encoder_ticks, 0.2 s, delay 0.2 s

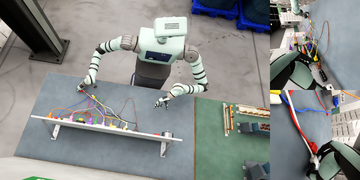R joints -8 51 9 99 34 -90 62, 330 -624 0, -31 -39 -87, 77 -63 0, 5, tips 15 27 90, 16 54 91, 5 36 59. L joints 35 44 -34 134 56 -78 -8, 449 91 162, 71 6 -71, -9 100 0, 61, tips 13 10 103, 13 -89 104, 5 -37 62. Torso joints 238. Base. Camera 764 -136 1290, -36 0 -93, -15 99 6
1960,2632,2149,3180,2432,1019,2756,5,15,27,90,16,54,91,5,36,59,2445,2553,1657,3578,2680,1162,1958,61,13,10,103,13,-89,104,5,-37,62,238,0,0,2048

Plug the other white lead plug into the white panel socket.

1964,2630,2146,3179,2431,1017,2757,0,17,48,78,19,34,79,5,36,55,2446,2553,1657,3577,2680,1161,1958,61,13,10,104,13,-89,104,5,-37,62,238,0,0,2048
